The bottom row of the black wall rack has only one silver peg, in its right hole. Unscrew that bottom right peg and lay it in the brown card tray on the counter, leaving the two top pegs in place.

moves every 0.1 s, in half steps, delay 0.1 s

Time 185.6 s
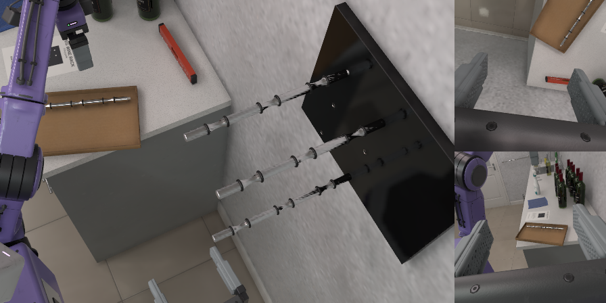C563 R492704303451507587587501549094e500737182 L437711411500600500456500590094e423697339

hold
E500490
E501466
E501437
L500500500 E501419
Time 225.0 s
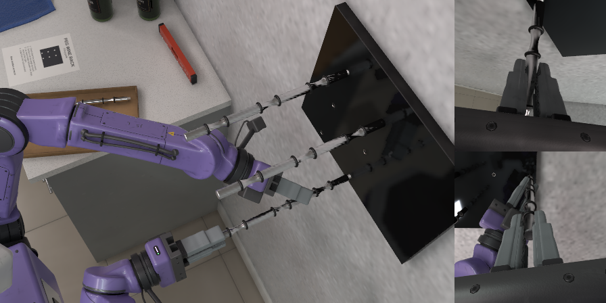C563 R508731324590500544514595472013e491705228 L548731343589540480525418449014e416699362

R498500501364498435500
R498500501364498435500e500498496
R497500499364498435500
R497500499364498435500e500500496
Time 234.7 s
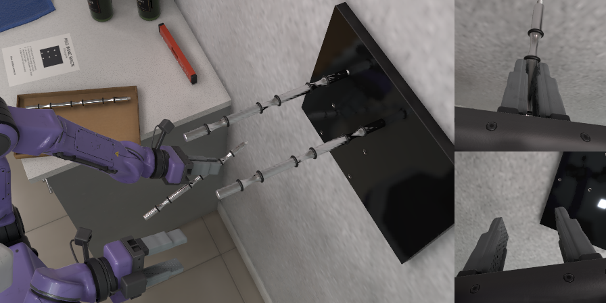C563 R490726316584534542509415551057e490704222 L505786386590541518539450423013e409696357

L387546592525506507500e567512468
R500500500 L384540592524508509500e577522481
L380536589524510509500e583534496
L379532587523512512500e567538524
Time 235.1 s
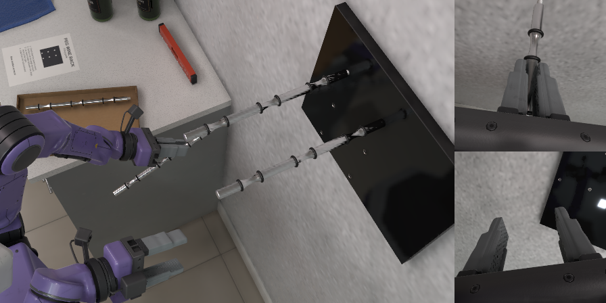C563 R490726316584534542509415551057e490704222 L483794404589541521536465414013e423699352

L378530586521514513500e528532558
L376528585521516516500
L371528585522518518500
L368526583521520520500
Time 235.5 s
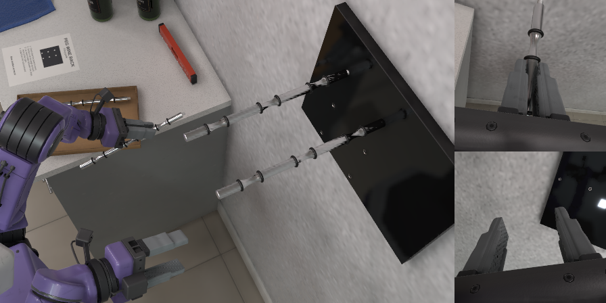C563 R491726316584534542509415551057e490704222 L462799418587546518530479407013e423703364

L367526578519520521500
L370524574520520523500
L377522568517520522500e438518561
L391518560515520522500
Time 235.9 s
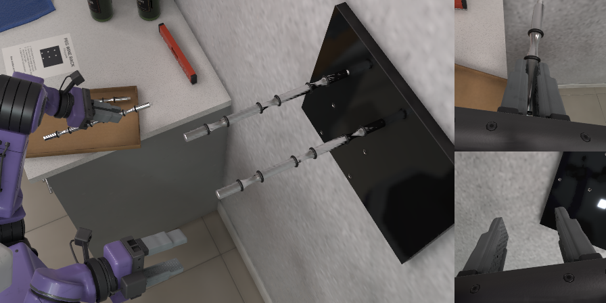C563 R491726316584534542509415551057e490704222 L439803431583555513520492402013e414706377

L412514548511516519500
L435510535508512514500
L464506521
hold
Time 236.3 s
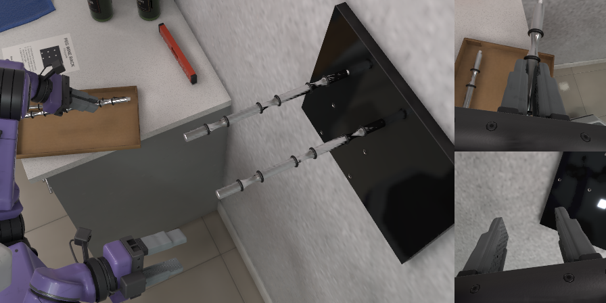C563 R490726316584534542509415551057e490704222 L427805437579561509513498401013e408709382

hold
L500498500501500502500
hold
L498504501501500502500
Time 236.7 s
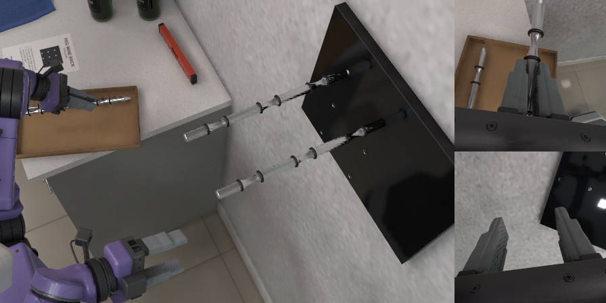C563 R490726316584534542509415551057e490704222 L426806438578562509512499401013e407709382

L498526504500500504500
L497554506500500509500
L494588510499500514500
L494610513501500518500
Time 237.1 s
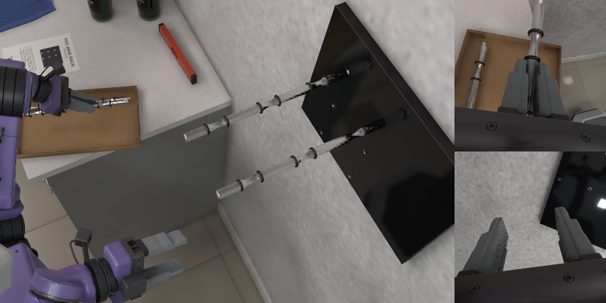C563 R490726315584534542509415551057e490704222 L426813439576565509512500401013e408713386

L491612512500500516500
L493602508501498513500
L495578503
L497556499e484532525
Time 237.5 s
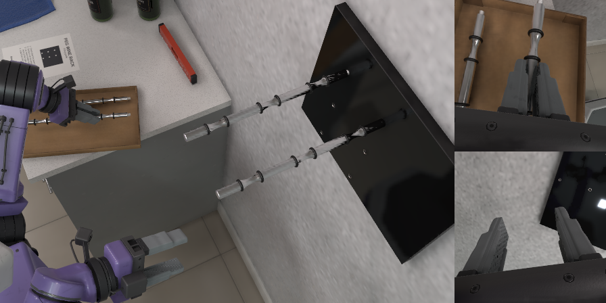C563 R490726316584534542509415551057e490704222 L425832441571570509512501401013e409723395

L497534499e479518516
L499520498e483510510
Le491504505
hold
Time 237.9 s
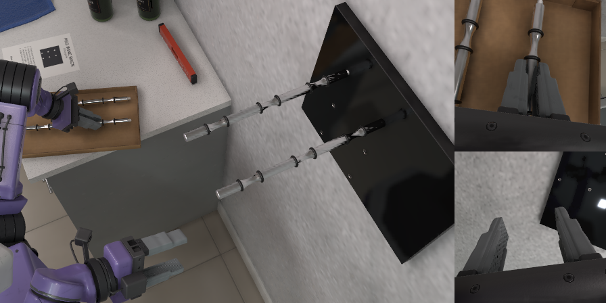C563 R490726316584534542509415551057e490704222 L424836441570571509512501401013e406725397

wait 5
L500498500
hold
hold
L499498498500500500513
hold
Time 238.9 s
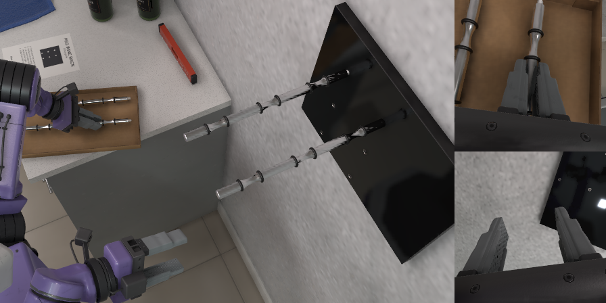C563 R490726316584534542509415551057e490704222 L424836441570571509512501401013e406725397

L499496498
L500498500
L498492501500500500508
L495480499
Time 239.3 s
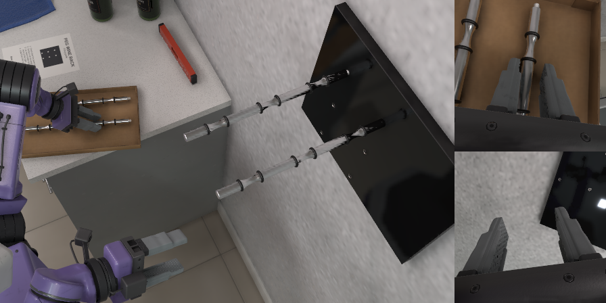C563 R490726316584534542509415551057e490704222 L424836440570571509512501401026e406725397

L485456497501500497509
L471428494500500493500
L457406493501500486500e452450468
L442396492502502480500e424446463
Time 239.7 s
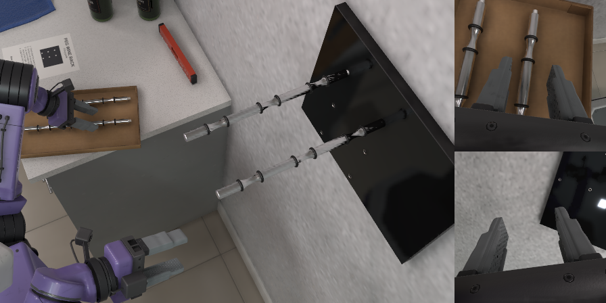C563 R491727316584534542509415551057e490704222 L422830440571570510512501401043e405721394

L439406491501502478500e408454465
L445426492501502478500e414468471
L462452494502500483500e434482480
L480476498e462494490
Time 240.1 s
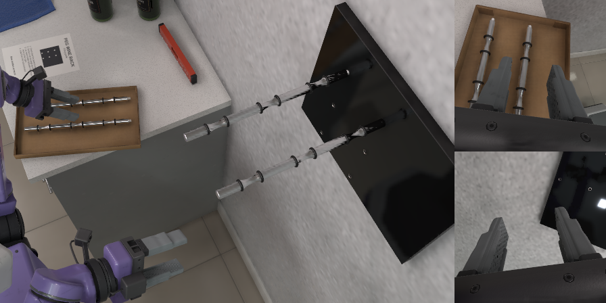C563 R490726315584534542509415551057e490704222 L412813439579561510512501401043e392713388

Le484498496
hold
hold
hold
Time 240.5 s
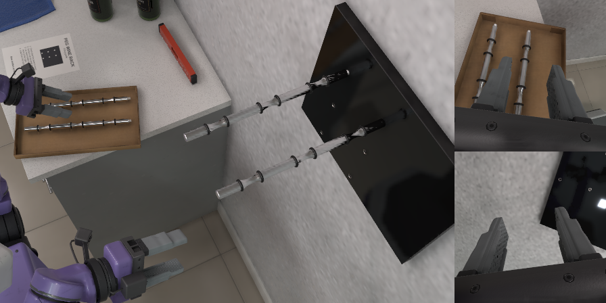C563 R491726316584534542509415551057e490704222 L410810439581557511512501401043e387712387

hold
hold
hold
hold
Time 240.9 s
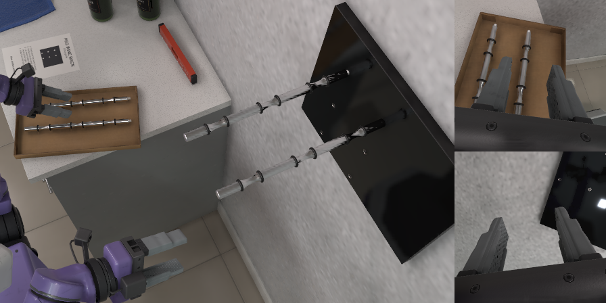C563 R490726316584534542509415551057e490704222 L410810439581557511512501401043e387712387

hold
hold
hold
hold
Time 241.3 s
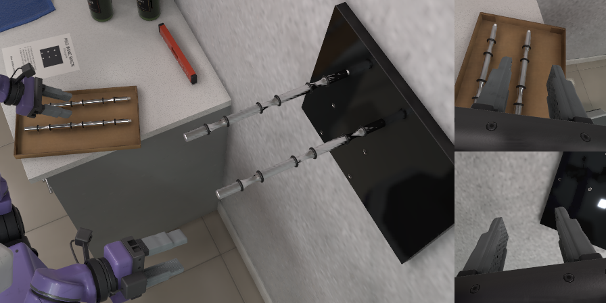C563 R490726316584534542509415551057e490704222 L410810439581557511512501401043e387712387

hold
hold
hold
hold
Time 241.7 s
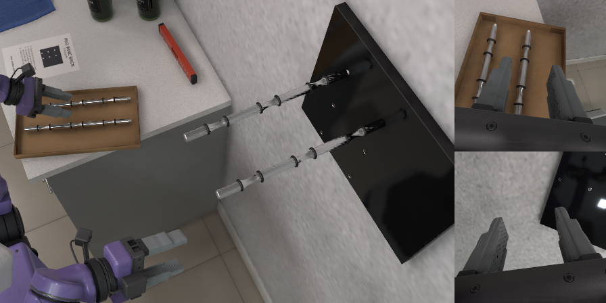C563 R490726316584534542509415551057e490704222 L410810439581557511512501401043e387712387

done
